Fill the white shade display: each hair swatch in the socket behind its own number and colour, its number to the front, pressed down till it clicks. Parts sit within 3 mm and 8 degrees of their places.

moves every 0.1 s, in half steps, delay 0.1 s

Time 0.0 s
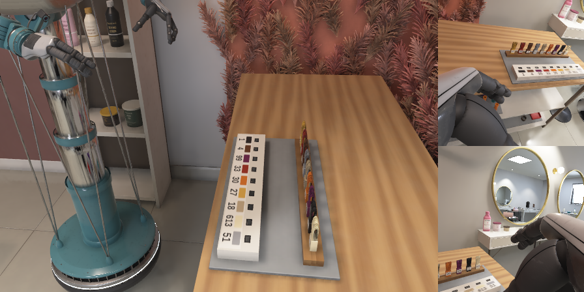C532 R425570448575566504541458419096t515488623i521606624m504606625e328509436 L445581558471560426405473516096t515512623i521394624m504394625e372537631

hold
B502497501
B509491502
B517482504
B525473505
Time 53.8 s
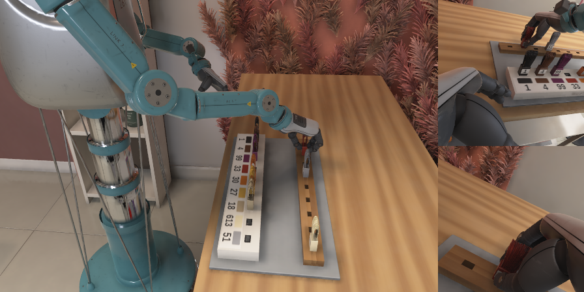C532 R556638472515594532598491482010t515535624i521559625m504560625e462578427 L490629514476560424404473509096t515512623i521394624m504394625e415582587

R459444495t502521492i499485495m500492497e465514460
R441452483
R427466467502500502500
R427482445m501493497
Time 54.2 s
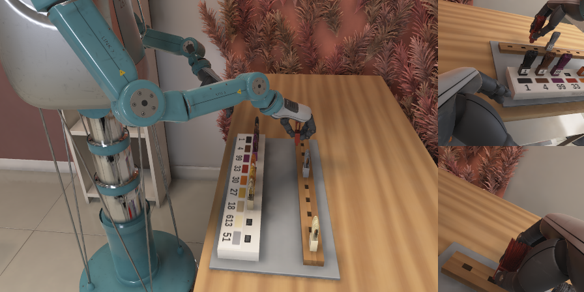C532 R546627470515594532598491482009t515535624i521558625m504559625e451581417 L490629514476560424404473509096t515512623i521394624m504394625e415582587

R431492430500500502500
R431500430
R428508440500500502500
R429520462
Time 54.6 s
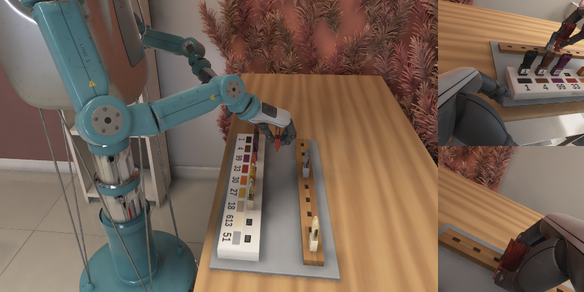C532 R531626456514594532598491482009t515535624i521558625m504559625e437581403 L490629514476560424404473509096t515512623i521394624m504394625e415582587

R438530484
R459536495e469500490
R482532498e488500497
R494520501500500502500e496502502
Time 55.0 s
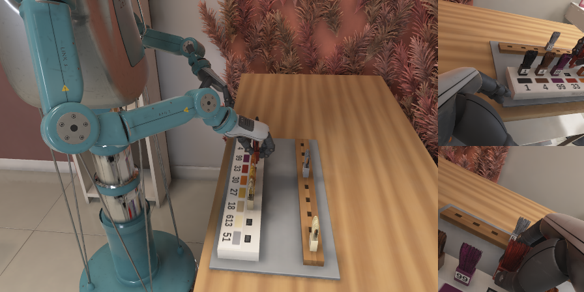C532 R520632452514594532598492482009t515535624i521558625m504559625e429581400 L490629514476560424404473509096t515512623i521394624m504394625e415582587

hold
hold
hold
R500504500
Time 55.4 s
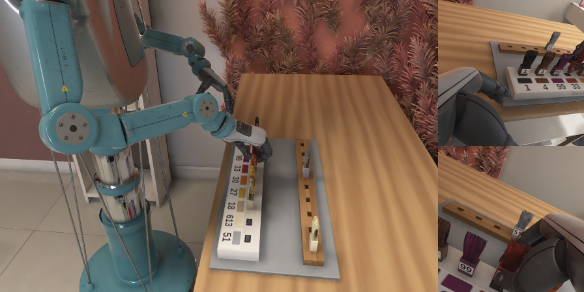C532 R519634452513594533598493482009t515535624i521558625m504559625e429581400 L490629514476560424404473509096t515512623i521394624m504394625e415582587

R500510500
R500514500
R500518500
R500522500
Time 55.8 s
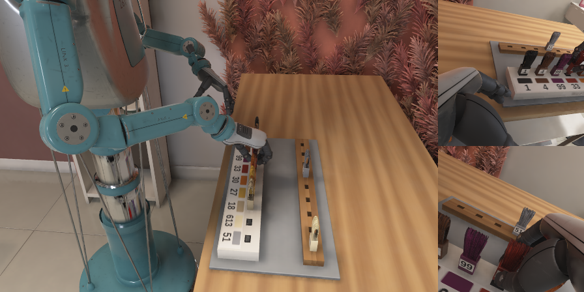C532 R519637452513594533598493482009t515535624i521558625m504559625e428581401 L490629514476560424404473509096t515512623i521394624m504394625e415582587

R500522500
R500522500
R500526500
hold
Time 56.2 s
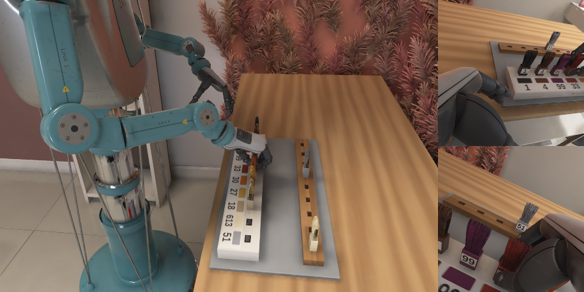C532 R519639452514593533598492482008t516535624i521558625m504559624e428582402 L490629514476560424404474509096t515512623i521394624m504394625e415582587

R498520498
R500508498
R500496500
R500494500
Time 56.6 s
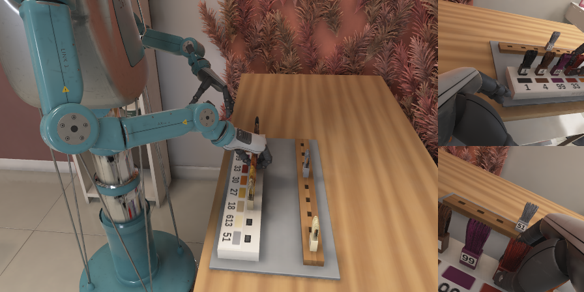C532 R519639452513594533598493482009t516535624i521558625m504559625e428582402 L490629514476560424404473509096t515512623i521394624m504394625e415582587

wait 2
R500500500t502517494i499490496m500495498
R500502500t501506498i500496498m500498499
Rt500499500i500501500m500501500
R500496500t500499500i500501500m500501500
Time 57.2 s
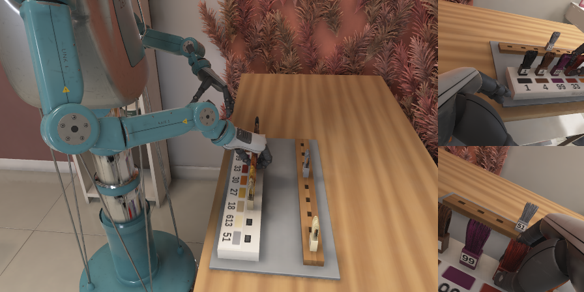C532 R519639452513594533598493482011t515534624i521559625m504560625e428582402 L490629514476560424404473509096t515512623i521394624m504394625e415582587

R500480496t500498500i500502500m500502500
R499462492t500498500i500502500m500502500
R499438488t500495500i500506500m500506500
R499422488t500493500i500508500m500507500
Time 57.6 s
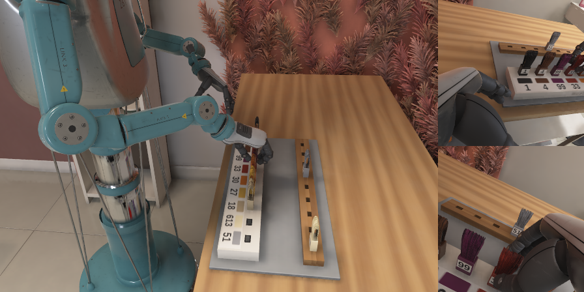C532 R519631451513594533598492482017t515531624i521562625m504563625e428580399 L490629514476560424404473509096t515512623i521394624m504394625e415582587

R507424489e514480468
R519438490500500498500e525484477
R541458491498500498500
R563476488
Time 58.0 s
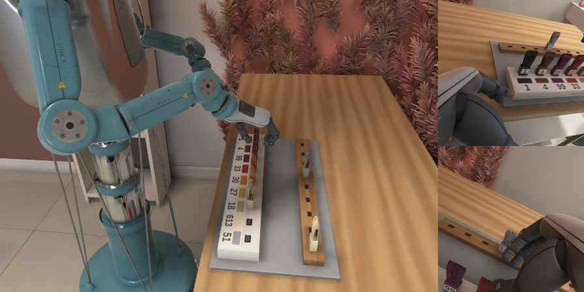C532 R523617448514594532598491482028t515525624i521569625m504568625e433577394 L490629514476560424404473509096t515512623i521394624m504394625e415582587

R581494484498500500500
R588506479498500498500
R586516477
R578522478498500498500
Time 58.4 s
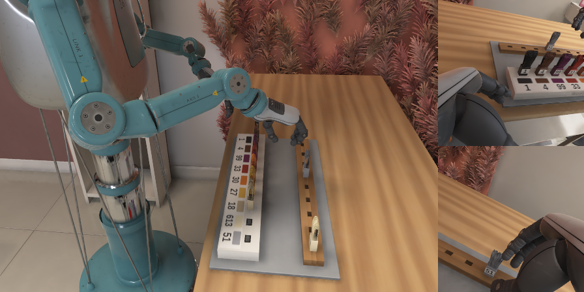C532 R541618444514594531598491482029t515525624i521569625m504569625e447576398 L490629514476560424404473509096t515512623i521394624m504394625e415582587

R561522484
R539520489498500496500
R517512494
hold
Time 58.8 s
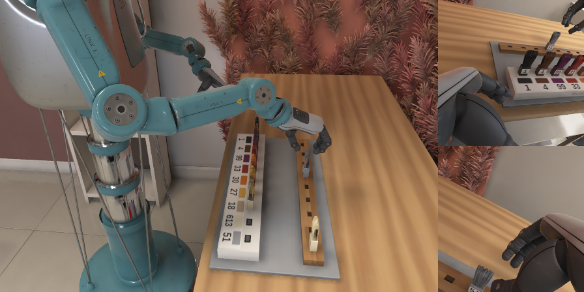C532 R551622442515594529598489482029t515525624i521569625m504569625e453575401 L490629514476560424404473509096t515512623i521394624m504394625e415582587

R500500500
hold
R500504500
R503516506
R507532511t500503500i500497500m500498500
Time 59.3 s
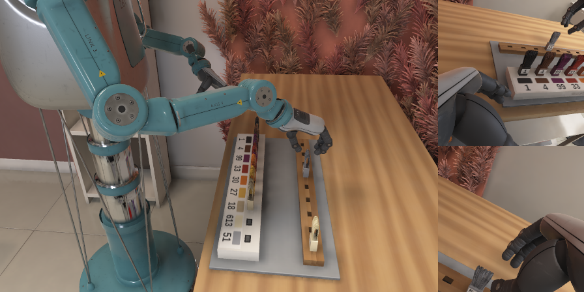C532 R551623442516594529598489482029t515525624i521569625m504569625e453575402 L490629514476560424404473509096t515512623i521394624m504394625e415582587

R510550517t500504500i500498500m500499500
R509562521t501511498i500494499m500497499
R506560519t500502500i500499500m500499500
R504550516t500506499i500495499m500498500
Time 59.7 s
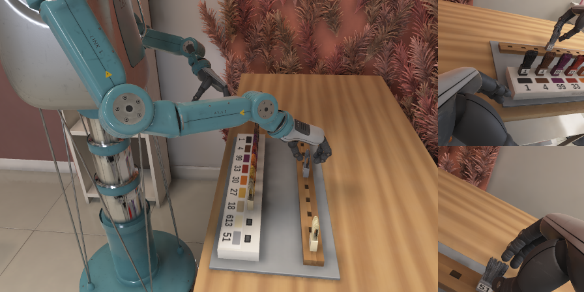C532 R553634446516594529598489482019t516532623i521565625m504566625e455577409 L490629514476560424404473509096t515512623i521394624m504394625e415582587

R501538510500500500500t499498501i500500501
R499526506t500502501i500497501m500496501
R500514504i500497501
R500504500t500504500i500495500m500495500
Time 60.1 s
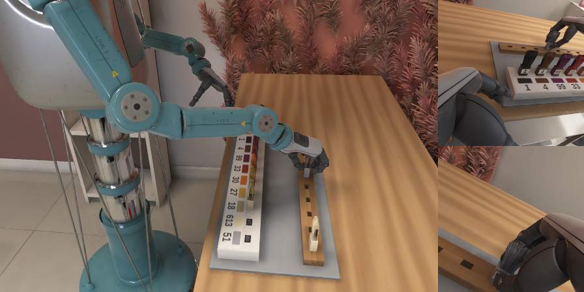C532 R553641448515594530598489483016t515532624i521563626m504564626e456578413 L490629514476560424404473509096t515512623i521394624m504394625e415582587

Rt500502499i500496499m500498499
R500496498t501510497i499492497m500497498
R498478500t502518493i499488495m500495497
R494458499t502523491i499486494m500493497e491494475
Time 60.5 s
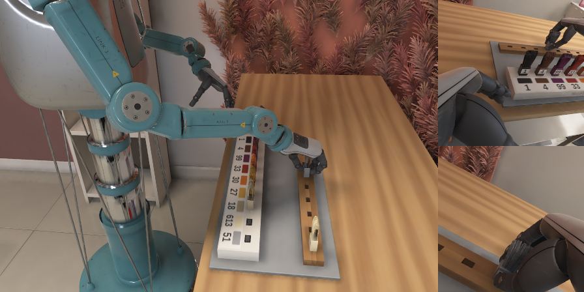C532 R553641448515594529598489482010t515534624i521559625m504560625e456578412 L490629514476560424404473509096t515512623i521394624m504394625e415582587

R477442497
R457436491
R442444475t503521492
R436460455500500502500
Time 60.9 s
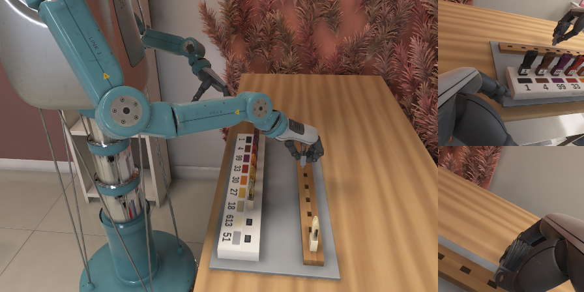C532 R547628446516594529598489482009t515536624i521559625m504560624e448577402 L490629514476560424404473509096t515512623i521394624m504394625e415582587

R439476431
R449484412
R461490400
R469494397
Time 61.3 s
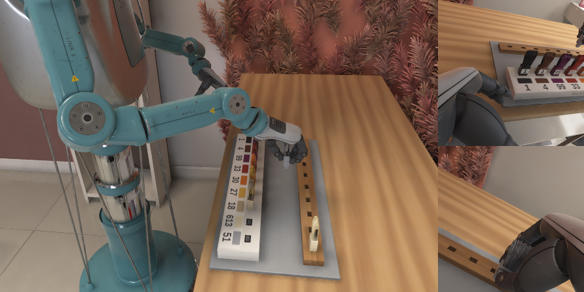C532 R535623430515594529598490482009t515536624i521559625m504560624e437571387 L490629514476560424404473509096t515512623i521394624m504394625e415582587

R471496397502500502500e473436429
R471498395
R469500395
R463504400
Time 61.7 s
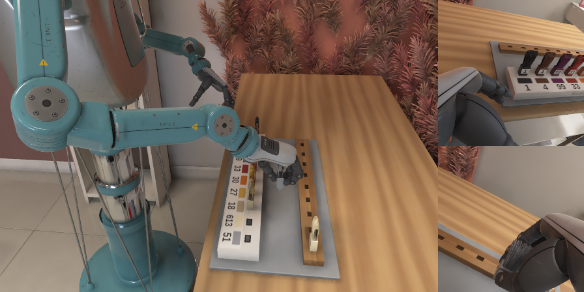C532 R528622408515594530598491482009t515536624i521559625m504560624e431557373 L490629514476560424404473509096t515512623i521394624m504394625e415582587

R455508415
R446516434498500502500
R441532461
R443544483
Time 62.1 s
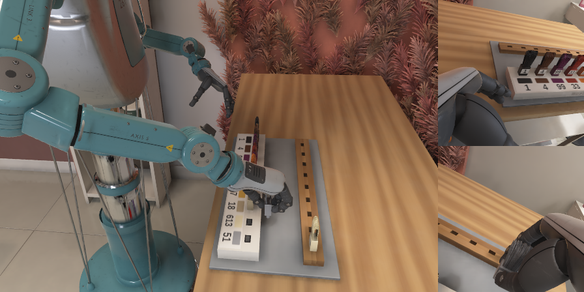C532 R518625391514595530598491482009t515536624i521559625m504560624e425547366 L490629514476560424404473509096t515512623i521394624m504394625e415582587

R463544496
R482536500
R494522501
hold
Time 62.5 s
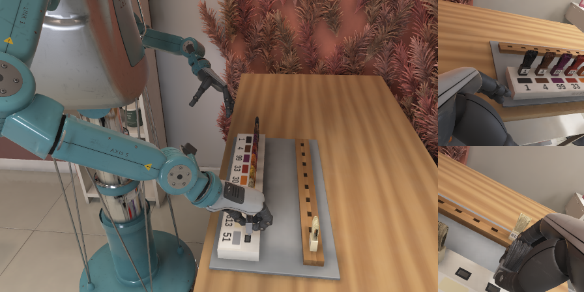C532 R511633390514595530598491482009t515536624i521559625m504560624e422550368 L490629514476560424404473509096t515512623i521394624m504394625e415582587

hold
hold
R500504504500504502500
R499508506499508504500
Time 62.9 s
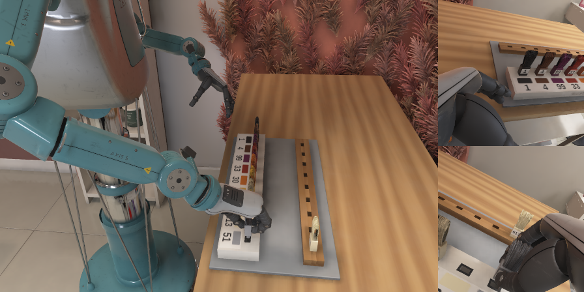C532 R511634390514595529598492481009t515536624i521559625m504560624e422551368 L490629514476560424404473509096t515512623i521394624m504394625e415582587

R499514504498508502500
R498520500
R500522500
R502522500
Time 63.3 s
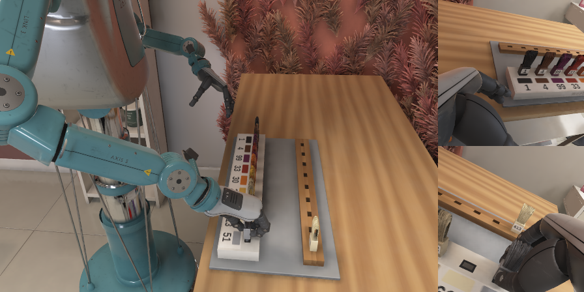C532 R511638391514595528597493478009t515536624i521559625m504560624e421555371 L490629514476560424404473509096t515512623i521394624m504394625e415582587

R500524500
R500524500
R498524500
R498520500
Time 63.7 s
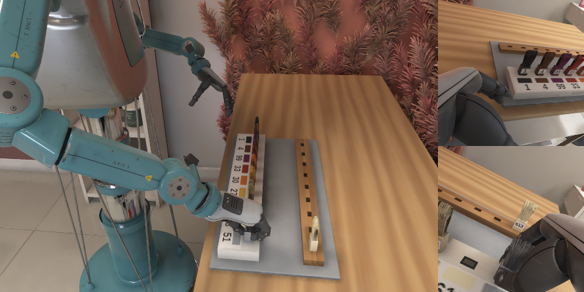C532 R511640391515595528597492478008t515535624i521558625m504559624e422556372 L490629514476560424404474509096t515512623i521394624m504394625e415582587

R498506500
R498494500
R498494500
hold
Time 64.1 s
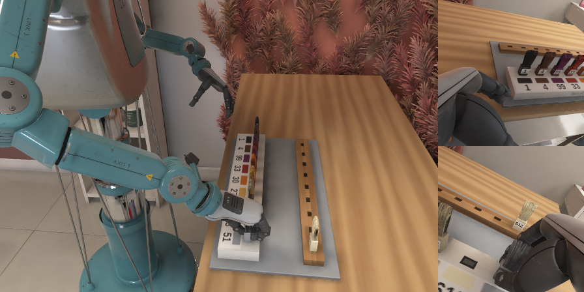C532 R511639391513595528597493478009t515536624i521559625m504560624e421556371 L490629514476560424404473509096t515512623i521394624m504394625e415582587

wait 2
R500498500t502516494i499489496m500495498
R500500500t501505499i500496499m500498500
Rt500499500i500501500m500501500
R500496500t500499500i500501500m500501500
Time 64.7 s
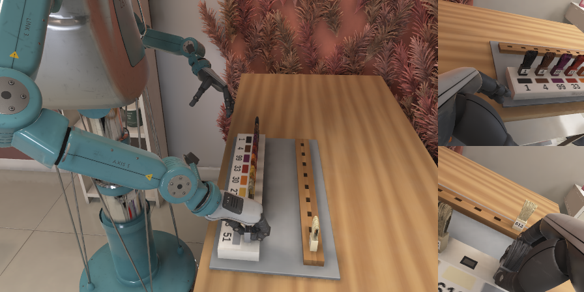C532 R511639391514595528597493478010t515535624i521559625m504560625e421556372 L490629514476560424404473509096t515512623i521394624m504394625e415582587

R498480498t500499500i500502500m500502500
R499460494t500498500i500502500m500502500
R499436488t500494500i500505500m500506500
R498420486t500492500i500507500m500506500
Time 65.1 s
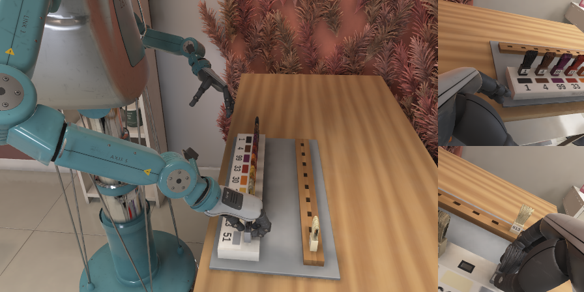C532 R511633390514595528597492478015t515533624i521562625m504563625e419550368 L490629514476560424404473509096t515512623i521394624m504394625e415582587

R504424487500498500500
R517440492
R541460491500498498500
R565476486
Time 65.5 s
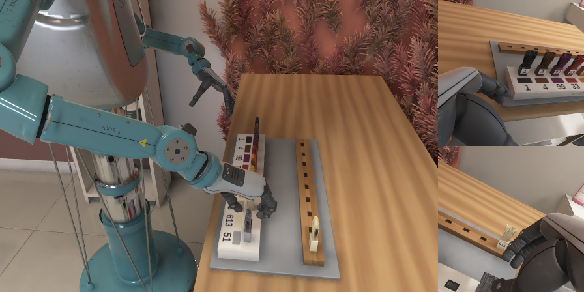C532 R513618387514595528597492479028t515526624i521568625m504568625e422540363 L490629514476560424404473509096t515512623i521394624m504394625e415582587

R582492480500498498500e560520511
R590504475500496498500e561542523
R588516477e565554534
R580522480500498496500e565550538
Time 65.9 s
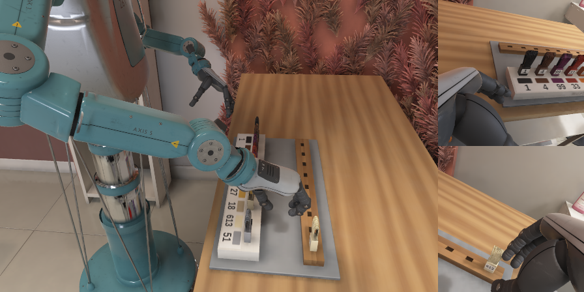C532 R530618383514595528598491481028t515525624i521569625m504568625e436547368 L490629514476560424404473509096t515512623i521394624m504394625e415582587

R561522486500498496500
R539520489498498496500
R517512494
R506504497
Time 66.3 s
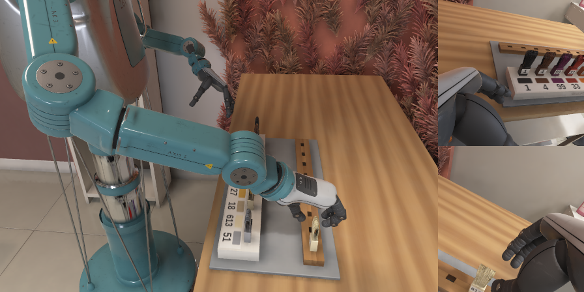C532 R542622380516595528598489482028t515525624i521569625m504568625e444553373 L490629514476560424404473509096t515512623i521394624m504394625e415582587

hold
hold
R503516506
R507534509t501502500i500498500m500498500
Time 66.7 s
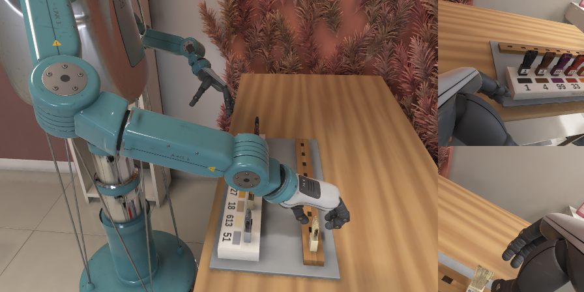C532 R542623380516595528598489482028t515525624i521569625m504568625e444554374 L490629514476560424404473509096t515512623i521394624m504394625e415582587

R510552517t501504500m500499500
R509562521t501510498i500494499m501497499
R506562519t500501500i500499500m501500500
R504552514500500500500t500506499i500496499m500497500
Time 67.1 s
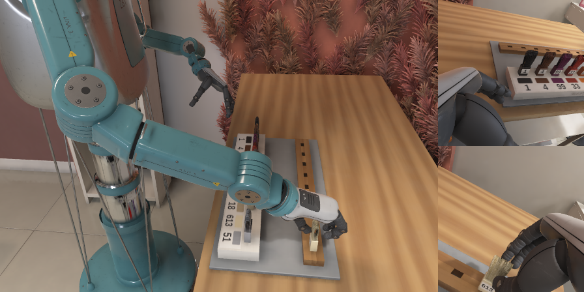C532 R544635384516595528598489482019t516532623i521564625m504566625e449562382 L490629514476560424404473509096t515512623i521394624m504394625e415582587

R501538510t499498501i500500501m500499501
R501526506t500501501i500497501m500496501
R500514502t500501501i500497501m500496500
Rt500503501i500494500m500495500
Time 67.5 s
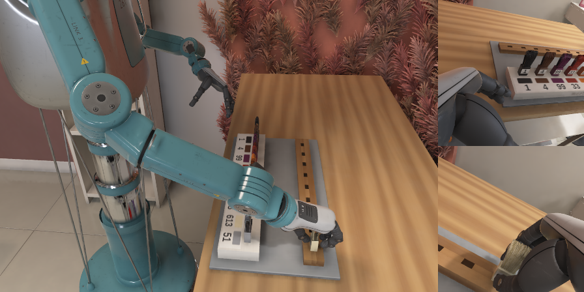C532 R544641386516595528598489482016t515532624i521562626m504563626e451565387 L490629514476560424404473509096t515512623i521394624m504394625e415582587

Rt500503499i500496499m500498499
R500496500t501512496i500491497m500496498
R500478500t502520492i499487495m500493497
R494460501t502523491i499485494m500493497
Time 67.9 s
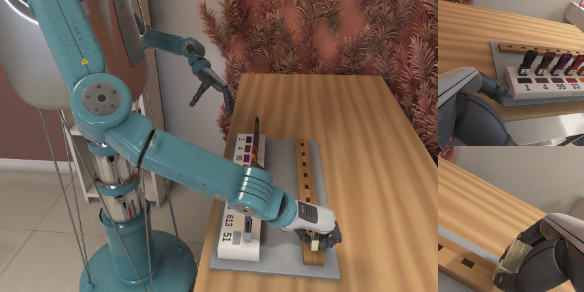C532 R545640386516595528598489482009t515535624i521559625m504560624e450564385 L490629514476560424404473509096t515512623i521394624m504394625e415582587

R476446503t502521492
R457444513500500502500
R435456532
R421472548502500502500
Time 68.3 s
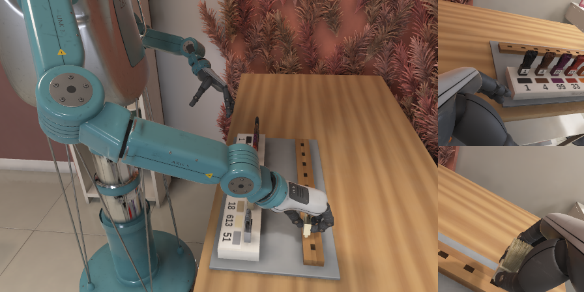C532 R536629389515595527598489482009t515535624i521559625m504560624e439556374 L490629514476560424404473509096t515512623i521394624m504394625e415582587

R419486560
R421498564502500502500
R425512549
R433524530
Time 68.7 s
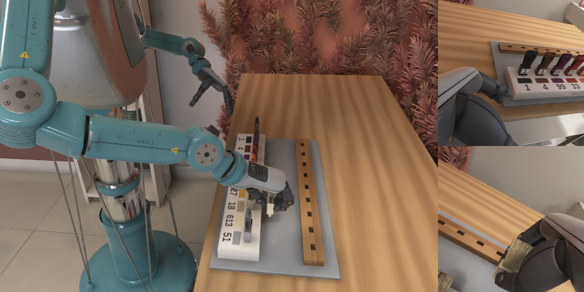C532 R519628401515595528598490482009t515535624i521559625m504560624e423558373 L490629514476560424404473509096t515512623i521394624m504394625e415582587

R456532516
R479532507
R494520501500500502500
hold
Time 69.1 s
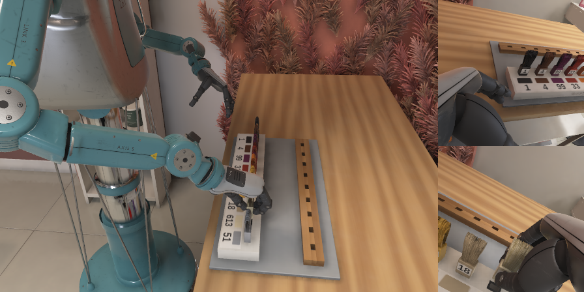C532 R513634403514595528598491482009t515535624i521559625m504560624e418561375 L490629514476560424404473509096t515512623i521394624m504394625e415582587

hold
hold
R498504500500502498500
R496510502500504498500
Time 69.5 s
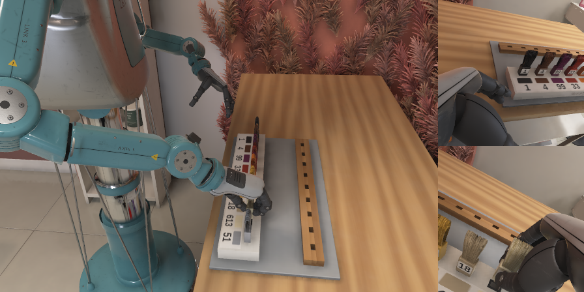C532 R513634403515595528598490482009t515535624i521559625m504560624e418561375 L490629514476560424404473509096t515512623i521394624m504394625e415582587

R496516502
R500518502
R502520502
R500524500
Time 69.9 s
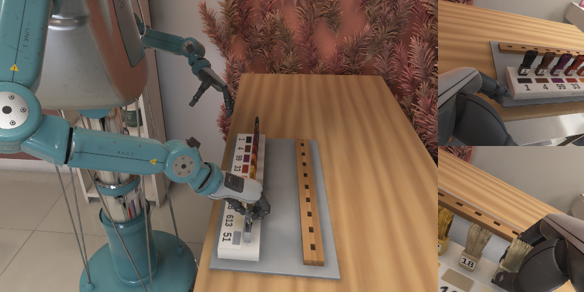C532 R512638403515595528598490480009t515535624i521559625m504560624e418564378 L490629514476560424404473509096t515512623i521394624m504394625e415582587

R498524500
R498524500
R498524500
R498520500
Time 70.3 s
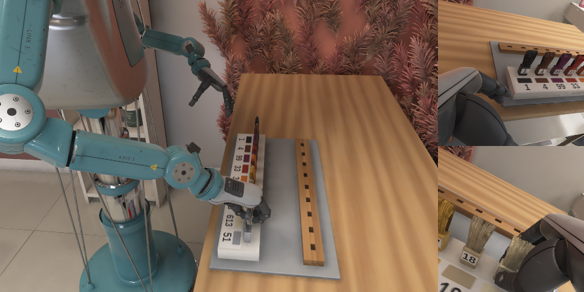C532 R513640403516595528597489480008t515535624i521558625m504559624e419565378 L490629514476560424404474509096t515512623i521394624m504394625e415582587

R498506500
R498494500
R498494500
hold
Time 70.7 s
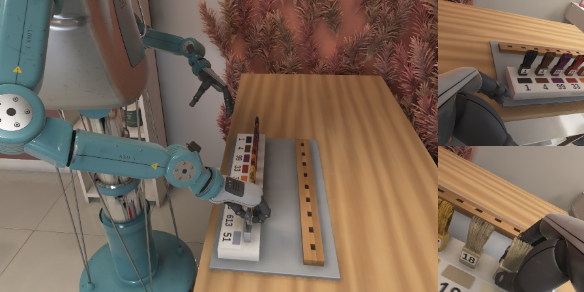C532 R512639403515595528598490480009t515535624i521558625m504560624e418564378 L490629514476560424404473509096t515512623i521394624m504394625e415582587

hold
R500498500t501511497i500492498m500496499
R500500500t500499500i500499500m500499500
Rt500499500i500501500m500501500
R498496500t500499500i500502500m500502500
R498480498t500499499i500502499m500502499
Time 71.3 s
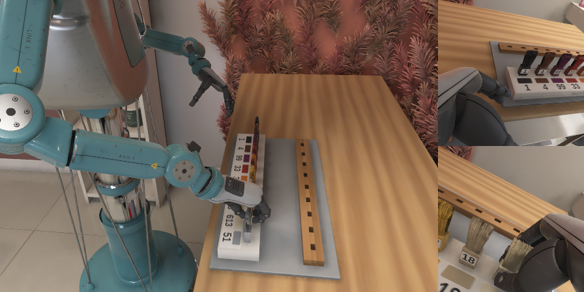C532 R512639403515595528598490480012t515533624i521560626m504561625e418564378 L490629514476560424404473509096t515512623i521394624m504394625e415582587

R499460492t500501499i500499499m500499499
R498436484t500495500i500505500m500504500
R497418478t500489501i500511501m500511501
R495410472t500483501i500516500m500516501
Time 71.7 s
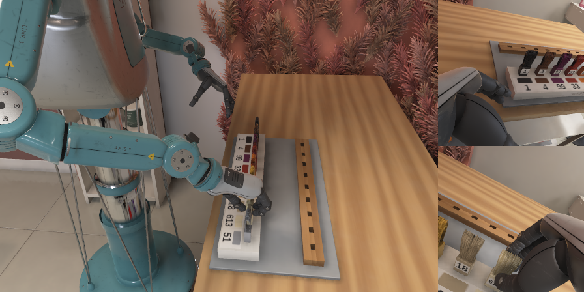C532 R512628400515595528598490480017t515531624i521564625m504564625e416556372 L490629514476560424404473509096t515512623i521394624m504394625e415582587

R492410467500500500500t500481501i500518500m500518501
R482414456t500481500i500518500m500518500
R476424451t500481500i500518500m500518500
R472436451t500483500i500517500m500518500e466436484
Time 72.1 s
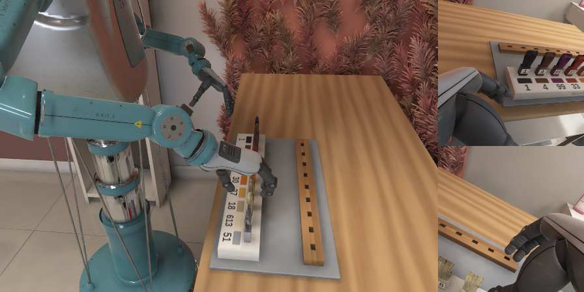C532 R509609392516595528597490480062t515509625i521586626m504586626e413536363 L490629514476560424404473509096t515512623i521394624m504394625e415582587

R474448453t501483499i500516499m500517500e454472500
R479462460t500488498e460490505
R485476474i500505498e470498506
R492488487t500497499i500502499e485506506
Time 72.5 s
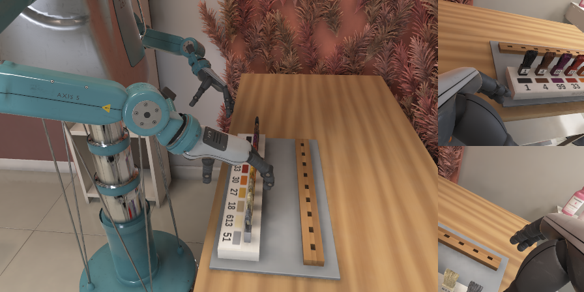C532 R504599383516595528598490480096t515490624i521604625m504605626e405533363 L490629514476560424404473509096t515512623i521394624m504394625e415582587

Re494504503
Ri500501500
hold
hold
